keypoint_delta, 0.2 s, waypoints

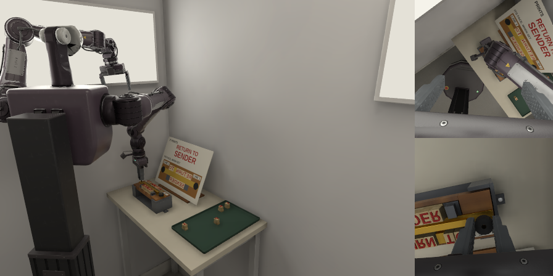R -386 628 1397, 0 100 0, -57 0 82, 24. L -457 126 1364, 10 99 12, 99 -10 3, 110. Base. Camera 738, 0 28 96, 100 1 0

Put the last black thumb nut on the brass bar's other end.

R500502500495500506504500493 L500500500500500500500499500
